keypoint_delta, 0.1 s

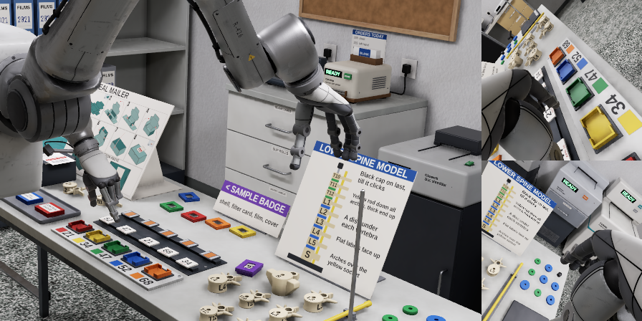R 153 381 1309, 0 100 0, 77 0 64, 104, tips 9 -10 133, 25 112 135, 7 113 135, -11 113 131. L -310 706 1849, 12 98 13, -67 -1 74, 72, tips 9 10 133, 16 -109 135, 7 -47 80, -11 -44 71. Base. Camera 782, 1 29 96, 100 -5 0

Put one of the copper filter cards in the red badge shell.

R500500500 L501501503503500497497499503t500496501i500499500m500499499r500500500 B500500500
